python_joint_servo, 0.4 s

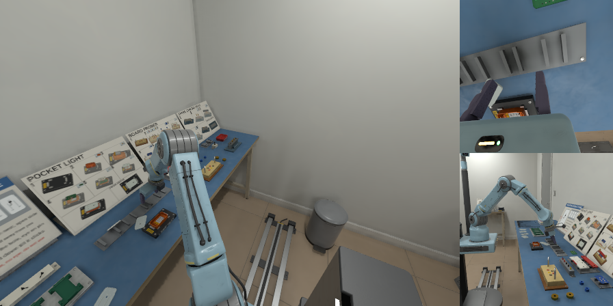R joints 44 45 18 92 -12 31 145, 602 -298 70, 35 0 -94, -3 -100 -1, 70. Torso joints 480. Base. Camera -20 104 691, 38 -76 -52, -90 -44 0
arm.servo_j([0.759, 0.787, 0.311, 1.614, -0.210, 0.533, 2.527])
arm.gripper.move(0.070)
torso.move(0.480)
base.move(0.000, 0.000, 0.000)

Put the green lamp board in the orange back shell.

arm.servo_j([0.852, 1.004, 0.470, 1.327, -0.164, 0.387, 2.455])
